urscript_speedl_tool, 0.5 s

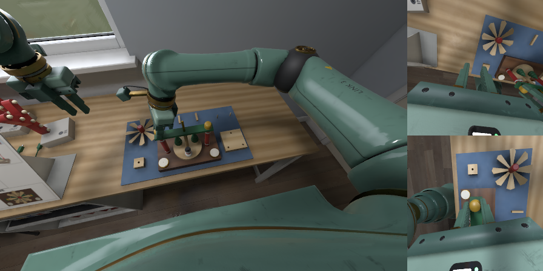R -150 374 245, -31 94 -13, -39 0 92, 25. L -378 309 280, 0 100 0, 98 0 21, 26. Base. Camera 569, 0 85 52, 100 0 0

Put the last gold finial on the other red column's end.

speedl(in_tool([-0.004, 0.001, 0.008, 0.00, 0.00, 0.00]), a=5) # right
rq_move(255) # right
speedl(in_tool([0.000, 0.000, 0.000, 0.00, 0.00, 0.00]), a=5) # left
rq_move(194) # left
set_base([0.000, 0.000, 0.000])
